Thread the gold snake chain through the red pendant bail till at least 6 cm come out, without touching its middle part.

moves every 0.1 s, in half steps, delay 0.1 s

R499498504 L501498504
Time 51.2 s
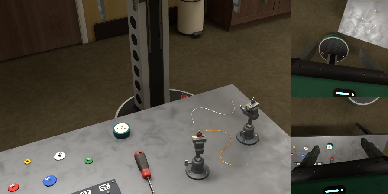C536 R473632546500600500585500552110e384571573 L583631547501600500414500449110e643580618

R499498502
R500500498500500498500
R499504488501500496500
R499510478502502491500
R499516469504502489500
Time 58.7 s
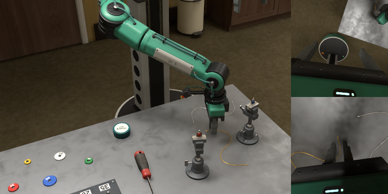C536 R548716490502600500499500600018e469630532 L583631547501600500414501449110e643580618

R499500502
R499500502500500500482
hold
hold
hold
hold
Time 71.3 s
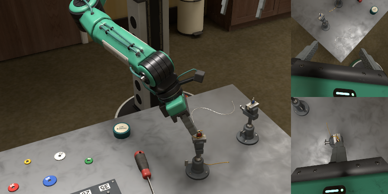C536 R526677445547587485501483402000e449622531 L573635539475581447417511555110e655593631

R503498503500490484500
R503498503500490484500
R505498503502490481500
R505498503502490481500
R503498503500490484500
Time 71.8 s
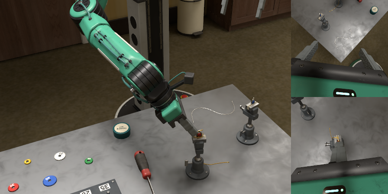C536 R527677445562578491508483402000e450626532 L573635539475581447417511555110e655593631

R501498504501492485500
R501498504501492485500 L501498504
hold
hold
hold
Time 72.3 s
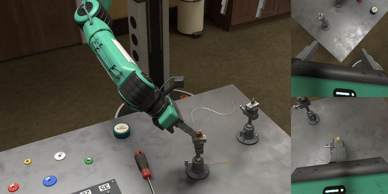C536 R527677445572570497513482402000e452629533 L573635539475581447417511555110e655593631

R501496504
hold
hold
hold
hold
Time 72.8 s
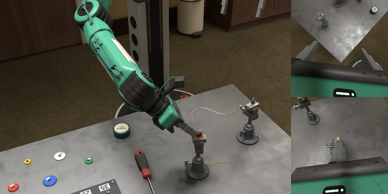C536 R527677445572570497513482402000e453629533 L573635539475581447417511555110e655593631

hold
hold
hold
R501496504500500498513
hold
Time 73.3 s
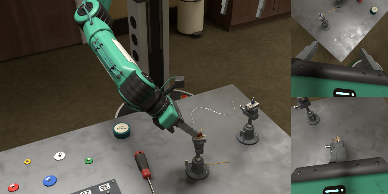C536 R527677445572570497513482402000e453629533 L573635539475581447417511555110e655593631

R499496504500500500500
hold
R501496504500500500505
R503492505499500504500
R503486505498498509500
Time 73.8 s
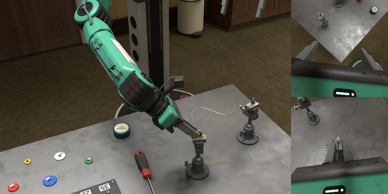C536 R527677445572569497513482402018e453629533 L573635539475581447417511555110e655593631

R506484507496496517500
R510488508492494527503
R514492509491494533500
R514492509490492535500
R512492507490492535500
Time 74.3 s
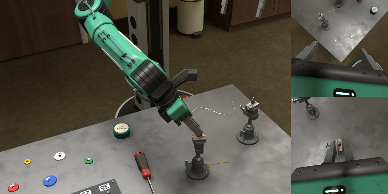C536 R530675446558581496520481404021e454624531 L573635539475581447417511555110e655593631

R512492507490492535500e540466486
R512490509490494537500
R510488508490494535503
R510490508491494531500
R510490506494494526500
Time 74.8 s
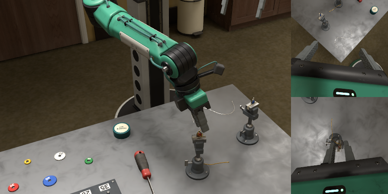C536 R533674447529595490533481407024e462616528 L573635539475581447417511555110e655593631

R505492505496496517500
hold
hold
hold
hold
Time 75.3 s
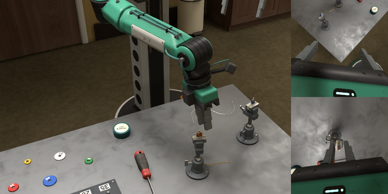C536 R534673447516598487538482409024e466614527 L574635539475581447417511555110e655593631

hold
R501500506
hold
hold
hold
R499498502500508502497
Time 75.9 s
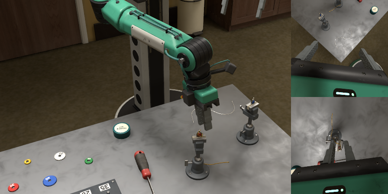C536 R534673447517598488538482409024e466614527 L574635539475581447417511555110e655593631

R498500500499516504494
R500502500499522504500
R498504500497526505491
R496504501497528505500
R496504499499526506500
